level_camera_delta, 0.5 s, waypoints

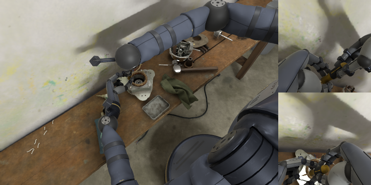R -60 588 474, 3 100 3, -6 -3 100, 15, tips 15 29 125, 24 60 125, 6 60 126, -10 42 59, -22 40 53. L -67 634 474, 71 7 70, 70 3 -71, 17, tips 15 -27 124, 24 -59 126, 7 -59 126, -10 -40 66, -21 -39 59. Base. Camera 783, -3 85 53, 100 3 0

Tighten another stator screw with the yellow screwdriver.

R500500500500500500485t501507499i499497499m500496499r500500499l500501500 L500500500500500500483t501487497i498509498m499506497r500500495l501500497 B500500500
